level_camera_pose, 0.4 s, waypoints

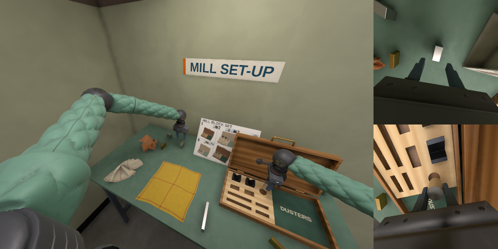R 449 656 401, 0 100 0, 43 0 90, 36. L -49 642 801, 0 100 0, 93 0 -37, 52. Base. Head 22 32. Camera 1610, 0 54 84, 100 0 0
R612664350500600500543500590036 L488661450500600500593500463052 B500500500 E500500

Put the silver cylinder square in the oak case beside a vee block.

R610666351500600500542500591025 L488664451500600500593500463052
